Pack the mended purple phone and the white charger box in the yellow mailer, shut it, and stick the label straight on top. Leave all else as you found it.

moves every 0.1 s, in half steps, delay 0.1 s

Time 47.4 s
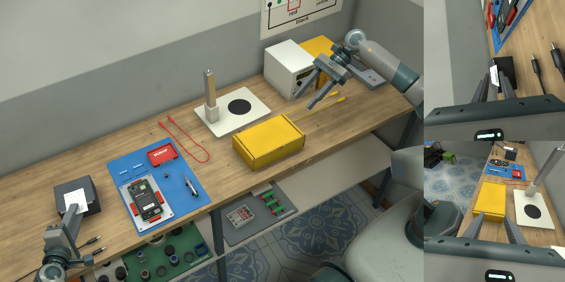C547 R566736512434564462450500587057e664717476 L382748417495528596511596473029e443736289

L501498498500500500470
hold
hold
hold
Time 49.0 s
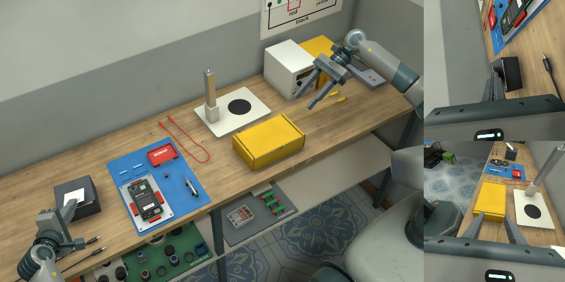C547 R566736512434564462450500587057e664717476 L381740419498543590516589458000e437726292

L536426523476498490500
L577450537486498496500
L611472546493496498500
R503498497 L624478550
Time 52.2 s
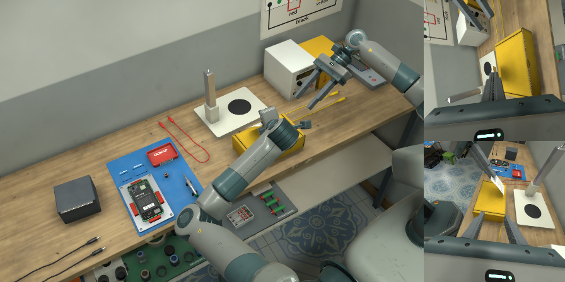C547 R566736512434564462450500587057e665717476 L535733488492561579531577444000e479731391

hold
hold
hold
hold
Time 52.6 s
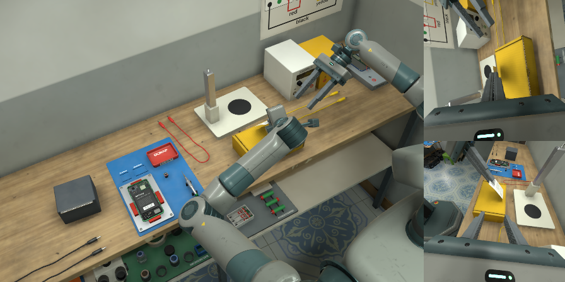C547 R566736512434564462450500587057e664717476 L536733488491561579531577444000e480730392

hold
hold
L497496497
hold
hold
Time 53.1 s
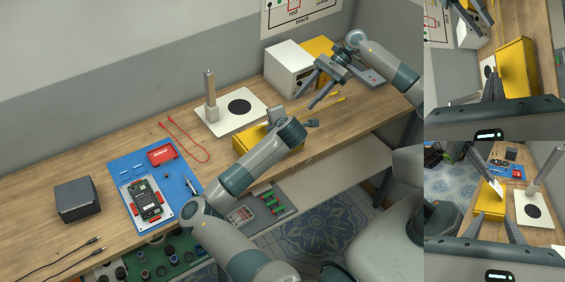C547 R566736512434564462450500587057e665717476 L537733488492561579531577444000e480730392

hold
L498512494
L500528492
L503538487
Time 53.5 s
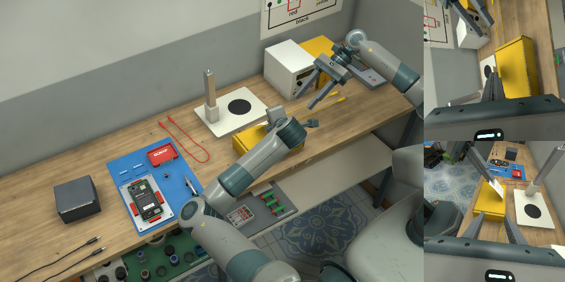C547 R566736512434564462450500587057e665717476 L536734488492561579531577444000e479730392

L505538482
L509534479
L509534479
L509534481
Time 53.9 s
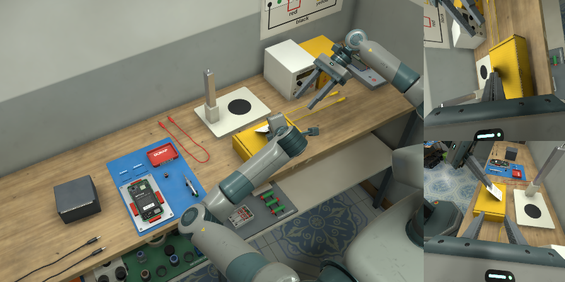C547 R566736512434564462450500587057e665717476 L537741486492561579531577444000e479734389

L506532484
L506528486
L504524491500500500516
L501512498
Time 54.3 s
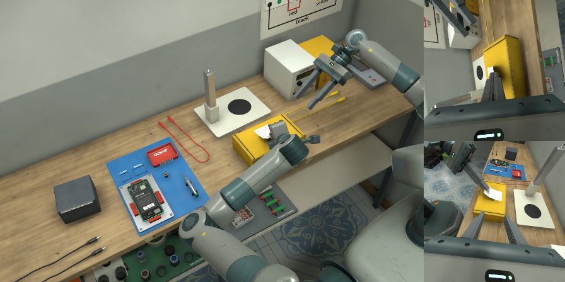C547 R566736512434564462450500587057e665717476 L538746483492561579531577444000e479738387

L497498503
L495490504
hold
hold
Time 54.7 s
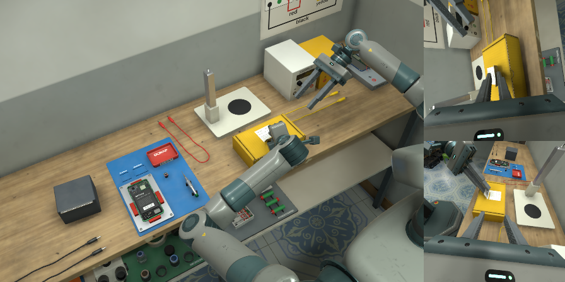C547 R566736512434564462450500587057e665717476 L538747484492561579531577444016e479739387

L499498498
hold
hold
hold
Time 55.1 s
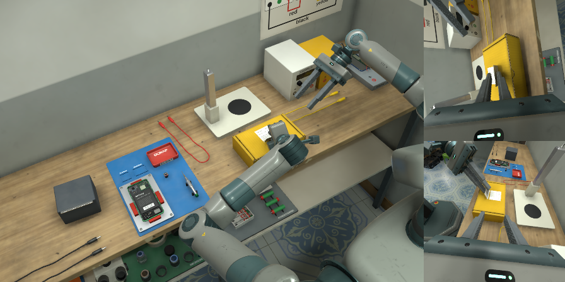C547 R566736512434564462450500587057e665717476 L538747484492561579531577444016e479738387

hold
L510494476
L522490459e497492503
L522478454e486470510
